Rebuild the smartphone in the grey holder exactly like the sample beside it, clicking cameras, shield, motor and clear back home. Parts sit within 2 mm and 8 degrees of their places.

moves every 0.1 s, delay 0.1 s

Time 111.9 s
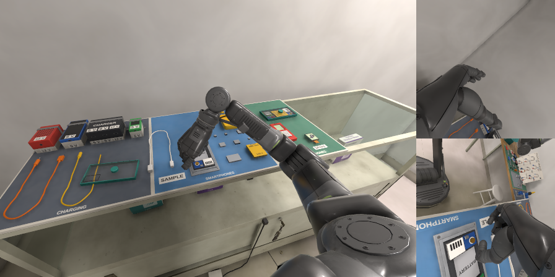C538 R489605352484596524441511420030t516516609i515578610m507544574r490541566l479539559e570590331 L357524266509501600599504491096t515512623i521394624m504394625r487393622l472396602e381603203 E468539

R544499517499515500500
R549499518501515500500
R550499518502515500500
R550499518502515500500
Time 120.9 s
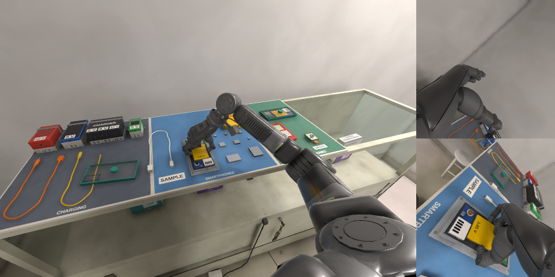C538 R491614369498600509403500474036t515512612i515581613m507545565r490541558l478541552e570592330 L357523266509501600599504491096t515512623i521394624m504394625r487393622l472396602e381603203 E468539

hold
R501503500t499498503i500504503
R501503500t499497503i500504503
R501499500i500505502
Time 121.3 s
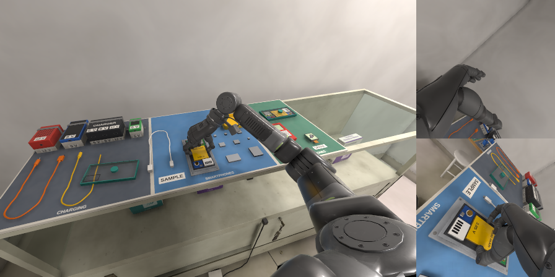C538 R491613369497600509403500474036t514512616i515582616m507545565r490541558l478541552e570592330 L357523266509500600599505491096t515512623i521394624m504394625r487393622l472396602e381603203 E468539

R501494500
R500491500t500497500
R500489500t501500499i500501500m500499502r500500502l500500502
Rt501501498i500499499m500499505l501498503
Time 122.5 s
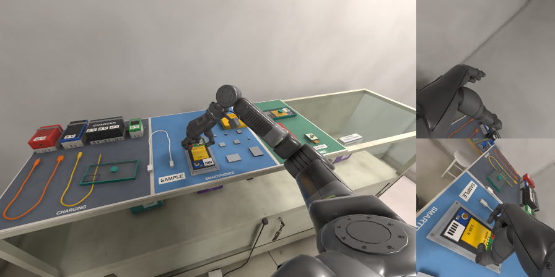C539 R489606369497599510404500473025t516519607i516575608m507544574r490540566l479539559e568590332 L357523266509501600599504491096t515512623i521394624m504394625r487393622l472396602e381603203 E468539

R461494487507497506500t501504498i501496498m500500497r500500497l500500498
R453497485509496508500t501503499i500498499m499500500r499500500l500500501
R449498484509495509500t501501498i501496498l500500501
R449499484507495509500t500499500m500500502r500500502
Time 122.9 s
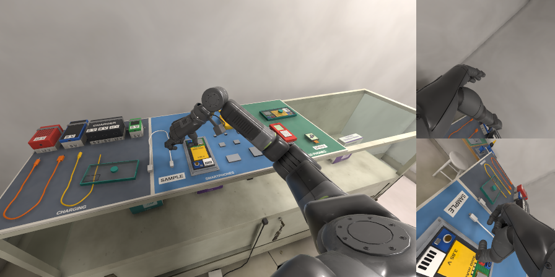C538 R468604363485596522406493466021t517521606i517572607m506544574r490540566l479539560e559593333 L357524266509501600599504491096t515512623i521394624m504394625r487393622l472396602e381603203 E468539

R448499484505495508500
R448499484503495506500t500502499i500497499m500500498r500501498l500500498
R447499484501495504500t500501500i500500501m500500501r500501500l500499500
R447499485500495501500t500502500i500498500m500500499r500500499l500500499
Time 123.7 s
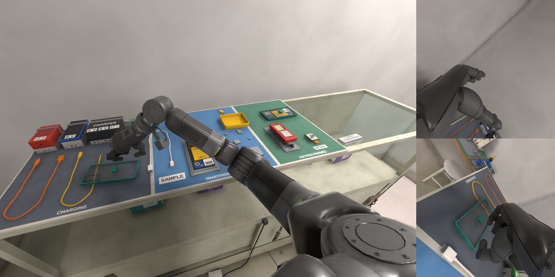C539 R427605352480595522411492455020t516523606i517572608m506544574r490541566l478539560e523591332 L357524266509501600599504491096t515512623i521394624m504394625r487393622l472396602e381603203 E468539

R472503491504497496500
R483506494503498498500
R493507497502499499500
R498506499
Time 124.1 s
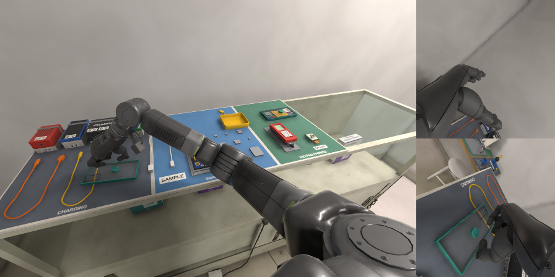C538 R418607350483595525413497451020t516523606i517572608m506544574r490540566l478539560e515589331 L357524266509501600599504491096t515512623i521394624m504394625r487393622l472396602e381603203 E468539

R501503500
R502502500
hold
hold
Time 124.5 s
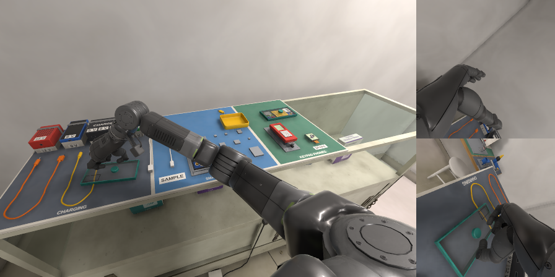C538 R418609350483595526413497451020t516523606i517572608m506544574r490540566l478539560e515589330 L357524266509501600599504491096t515512623i521394624m504394625r487393622l472396602e381603203 E468539

hold
hold
hold
R502499500
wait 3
R502508499501501500500
R502516499
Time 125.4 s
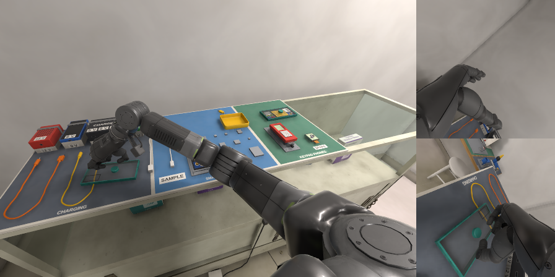C538 R418611350483595527412498452020t516523606i517572608m506544574r490540566l478539560e515590330 L357524266509501600599504491096t515512623i521394624m504394625r487393622l472396602e381603203 E468539

R502516499
R501509500
hold
hold
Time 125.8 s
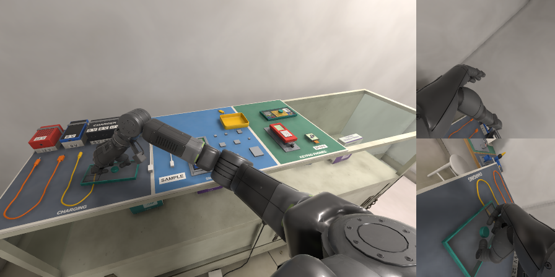C538 R418615350483595527412498452020t516523606i517572608m506544574r490540566l478539560e516592329 L357524266509501600599504491096t515512623i521394624m504394625r487393622l472396602e381603203 E468539

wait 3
Rt501505500i500495500
hold
hold
Ri500495500
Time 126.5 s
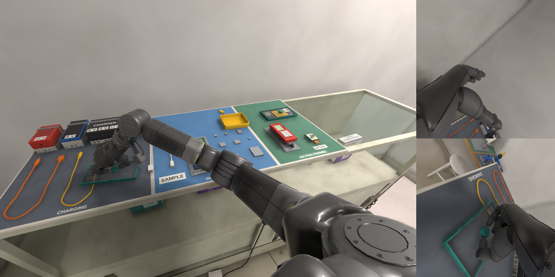C538 R418615350483595527412498452013t517527606i517567608m506544574r490540566l478539560e516592329 L357524266509501600599504491096t515512623i521394624m504394625r487393622l472396602e381603203 E468539

Rt500501500i501495500
Rt500501500i501495500
Rt500499499i500499499
Rt500501499i500498499m500500499r500500499l501500499
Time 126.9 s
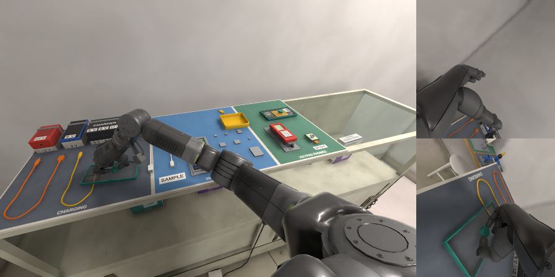C538 R418615350483595527412498452012t517527607i518564608m506544574r490540566l478539560e516592329 L357524266509501600599504491096t515512623i521394624m504394625r487393622l472396602e381603203 E468539

Rt500504498i500496498m500500497r500500497l501500497
Rt501506498
Rt500506498i501494497m500500497r500500497
R502499499i501493497m500500497r500500497l501500497
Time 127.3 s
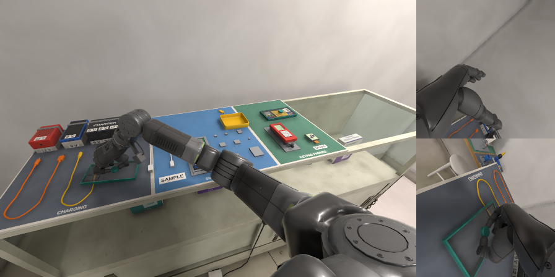C538 R418615350483595527412498452010t518529606i518564607m506544571r490540563l479539557e516592329 L357524266509501600599504491096t515512623i521394624m504394625r487393622l472396602e381603203 E468539

Rm500500497
Rm500500497r500500497
Rt500505498m500500497r500500497l500500498
R501497500
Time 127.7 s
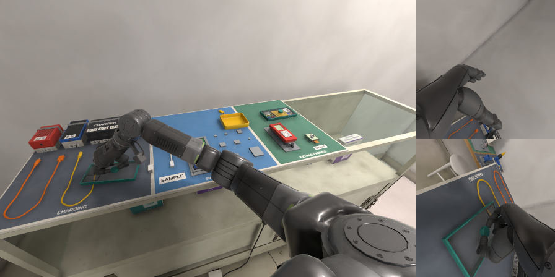C538 R418615350483595527412498452009t518529606i518564608m506544567r490540559l479539554e516592329 L357524266509501600599504491096t515512623i521394624m504394625r487393622l472396602e381603203 E468539

R501490500500501501500m500500497r500501497l500501498
R503482500499503501500
R513476503497510503500
R526475507495517505500m500501498r499501499l500501499
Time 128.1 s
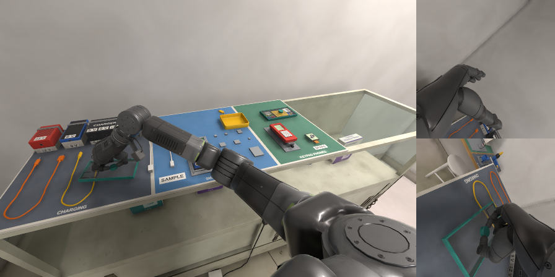C538 R421608351483595526408494461009t518529606i518564608m506544564r490541557l479540552e518591331 L357524266509501600599504491096t515512623i521394624m504394625r487393622l472396602e382603203 E468539

R542480511494522507500
R554486514494524509500
R562491516494525510500r500501499l500501499
R565493517494525510500
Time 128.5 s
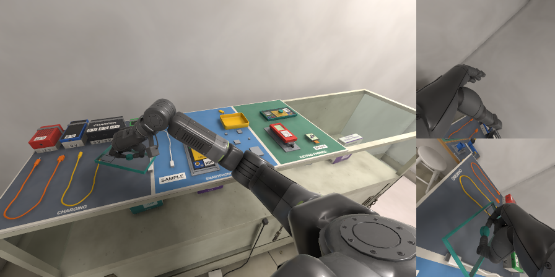C539 R439603355480595524402482490010t518529606i518564608m506545563r490542557l478541551e538598331 L357524266509501600599504491096t515512623i521394624m504394625r487393622l472396602e381603203 E468539

R564495516495526508500
R563497516496526505500
R563498516496527501500
R562499517496527496500
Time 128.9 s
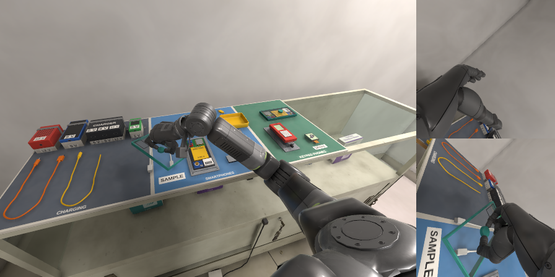C538 R465602362481595526407474527010t518529606i518564608m506545563r490542556l478542551e561602327 L357523266509501600599504491096t515512623i521394624m504394625r487393622l472396602e381603203 E468539

R558500516496528492500
R552502515497529488500
R541506513498529486500
R531509510498527486500
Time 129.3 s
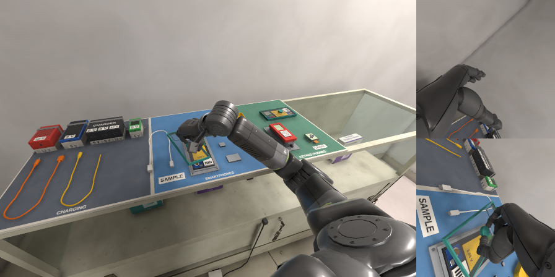C538 R487603368504597525423487563010t518529606i518564608m506545563r490542556l478542551e569599326 L357523266509501600599505491096t515512623i521394624m504394625r487393622l472396602e380603203 E468539

R518511506499521488500
R507512503500514490500
R501510501500507494500
R500506500
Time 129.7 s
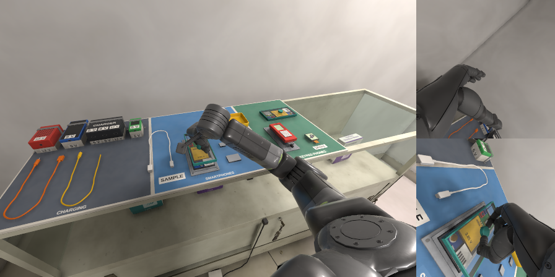C538 R493608369522595521438497579010t518529606i518564608m506545563r490542556l478542551e565599328 L357524266509501600599504491096t515512623i521394624m504394625r487393622l472396602e381603203 E468539

R501503500
hold
hold
R501500500
hold
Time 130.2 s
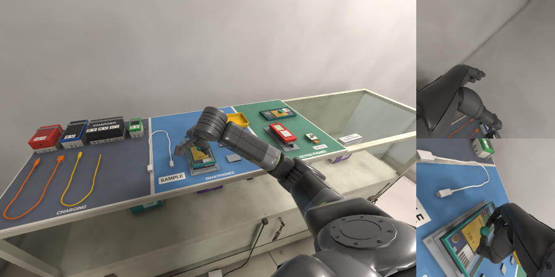C538 R493609369523595521438497578010t518529606i518564608m506545563r490542556l478542551e565599327 L357523266509501600599504491096t515512623i521394624m504394625r487393622l472396602e381603203 E468539

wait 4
R500499499
hold
hold
R500499500
hold
hold
R500504500
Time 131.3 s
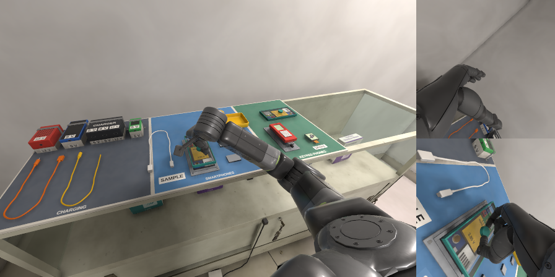C538 R492609369523595521438497578010t518529606i518564608m506545563r490542556l478542551e565599327 L357524266509501600599504491096t515512623i521394624m504394625r487393622l472396602e381603203 E468539

R500509501500500499500
R501512500
R501510500
R501508500
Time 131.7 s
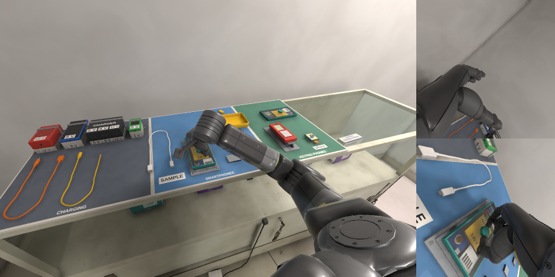C538 R492612370523595521438498578009t518530606i518564607m506545563r490542556l478542551e566601326 L357523266509501600599504491096t515512623i521394624m504394625r487393622l472396602e381603203 E468539

R501509500
R501512500
R501514500
R500516500
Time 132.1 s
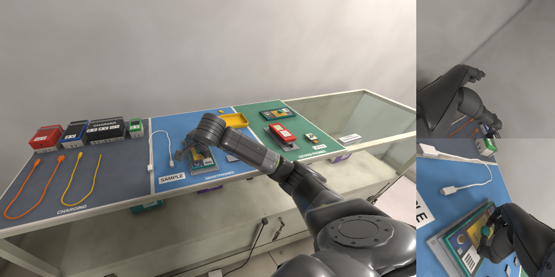C538 R492613370523595522438496579010t517530605i518564607m506545563r490542556l478542551e566601327 L357523266509500600599505491096t515512623i521394624m504394625r487393622l472396602e381603204 E468539

R500518501
hold
R500518501
hold
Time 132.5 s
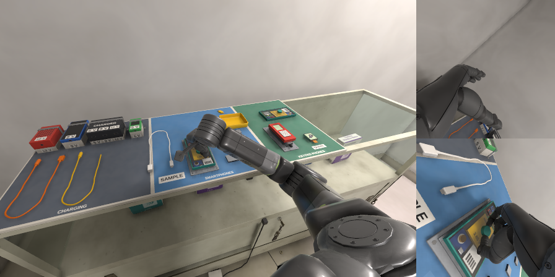C538 R492613371522595522438496579010t517530604i518565606m506545563r490542556l478542551e566602327 L357523266509500600599505491096t515512623i521394624m504394625r487393622l472396602e380603205 E468539

R500517501
R500512501
R500506501
R500502501
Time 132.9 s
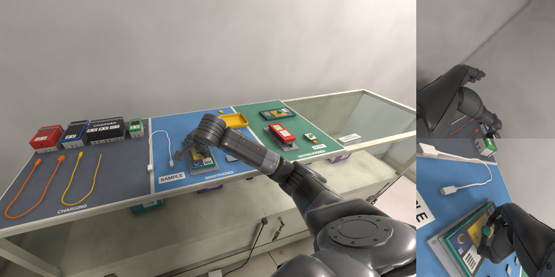C538 R492613371522595522438497579010t517530605i518565606m506545563r490542556l478542551e565601327 L357523266509500600599505491096t515512623i521394624m504394625r487393622l472396602e380603204 E468539

R500499500
R500499500
hold
hold
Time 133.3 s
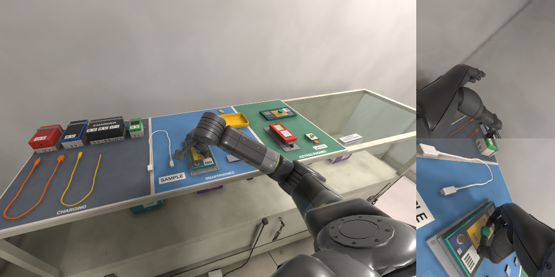C538 R492612370523595521438498578010t517529606i518564607m506545563r490542556l478542551e565601326 L357523266509501600599504491096t515512623i521394624m504394625r487393622l472396602e381603203 E468539

R500498500t500504498i501494498r500501500
Rt500501499i500498499r500501500
R501497500t500499500i500501500r500499500
R501496500t500498500r500499500
R501490500t500498500i500502500
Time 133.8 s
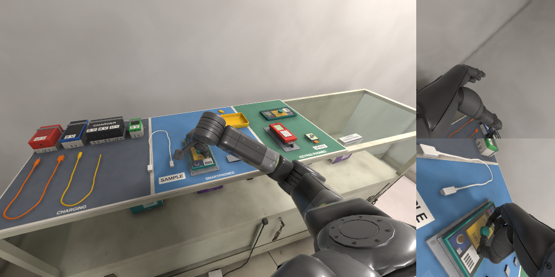C538 R492612370523595521438498578012t518528606i517565608m506545563r490542556l478542551e565601326 L357523266509501600599504491096t515512623i521394624m504394625r487393622l472396602e381603203 E468539

R501482499500499501500t500497500i500502500
R505475492499497503500t499494500i499506500m500499502r500500502l500499501
R509468484500494506500t498489502i499511500m500499506r500500504l500498504
R513461477500489510500t497486507i498515506m500498507r500499504l500499503e524488499
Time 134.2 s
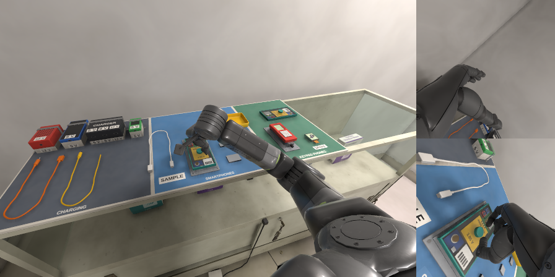C539 R493604368520596521436496577018t517524606i517569608m506544564r490542557l478541551e567598328 L357524266509501600599504491096t515512623i521394624m504394625r487393622l472396602e381603203 E468539

R516459474501486512500t498486512i499513511m500499507r500499506l501499505
R516461475502484514500i499508510m500500506
R513468479502484513500t499496505i500505506r500499505l500500503
R510476484502487511500t500498502r500500502l500500502
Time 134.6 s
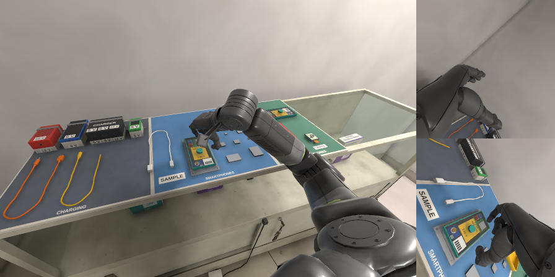C538 R498588358499597526424482562040t515508618i515585619m506543573r490541563l479540557e580594324 L357523266509501600599504491096t515512623i521394624m504394625r487393622l472396602e380603203 E468539

R506484490501492507500r500500502l500500502
R503491495500496503500
hold
Rl500499501
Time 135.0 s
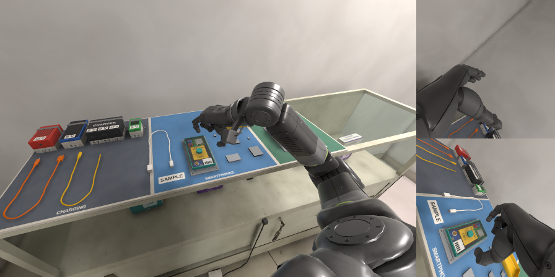C538 R499582354488596527419475553042t515507619i515587620m506543574r490540566l478540559e584593322 L357523266509501600599505491096t515512623i521394624m504394625r487393622l472396602e380603203 E468539

hold
hold
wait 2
R500500501
hold
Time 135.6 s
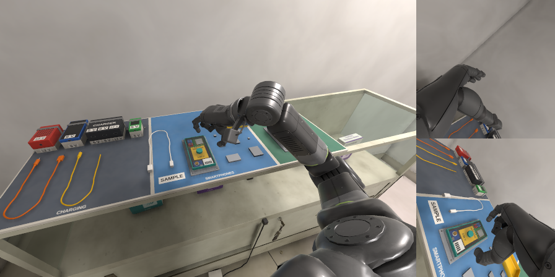C538 R499582354488596526419475554043t515507619i515587620m506543574r490540566l478539560e584593322 L357523266509501600599505491096t515512623i521394624m504394625r487393622l472396602e380603203 E468539

R500500500
hold
hold
hold
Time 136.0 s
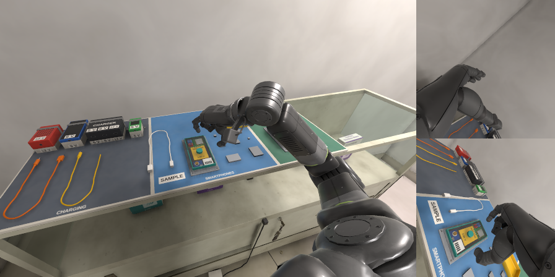C538 R499583354488596526419475554043t515507619i515587620m506543574r490540566l478539560e584593322 L357523266509501600599505491096t515512623i521394624m504394625r487393622l472396602e380603203 E468539

hold
hold
hold
hold
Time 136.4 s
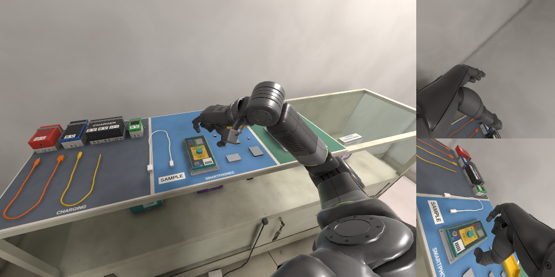C538 R499583354488596526419475554043t515507619i515587620m506543574r490540566l478539560e584593322 L357523266509501600599505491096t515512623i521394624m504394625r487393622l472396602e380603203 E468539

done
